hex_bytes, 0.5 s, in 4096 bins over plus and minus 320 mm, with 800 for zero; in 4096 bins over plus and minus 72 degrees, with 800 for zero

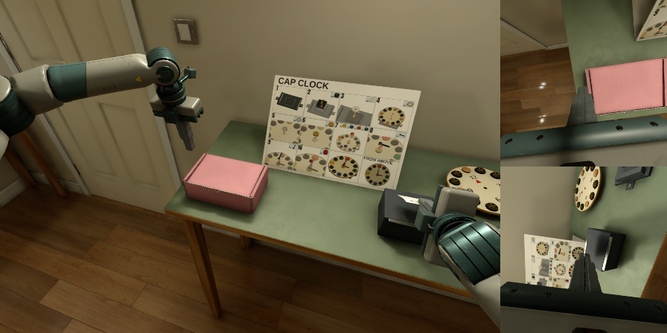R 357 480 415, 28 53 80, -18 85 -50, 0. L -201 507 699, 5 99 15, 94 0 -34, 0. Base. Camera 644, -3 65 76, 100 4 0

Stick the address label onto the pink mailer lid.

8017FB7FF800800800FFF800800800800800800FFF800800800
